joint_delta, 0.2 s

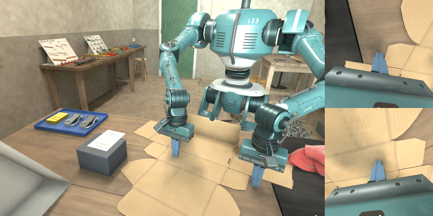R joints 75 0 -101 41 89 -70 40, 576 -34 16, 1 1 -100, 4 -100 -1, 0. L joints 61 29 -72 63 66 -82 33, 564 230 19, 1 1 -100, 4 -100 -1, 0. Torso joints 411. Base. Camera 1072 240 442, -76 -51 -40, -56 83 1

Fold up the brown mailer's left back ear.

R487488502471498508484500 L494491499481497510491500
